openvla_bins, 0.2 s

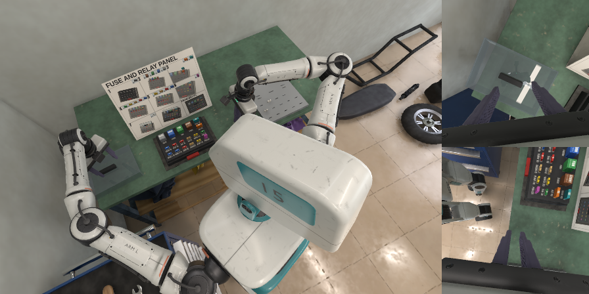R 74 -106 969, -4 47 88, -45 -79 41, 21. L -479 78 967, -2 40 92, 45 -81 37, 80. Base. Camera 1822, -5 -43 -90

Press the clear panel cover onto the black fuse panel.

128 128 128 128 128 128 41 120 129 129 138 146 185 160 128 128 128
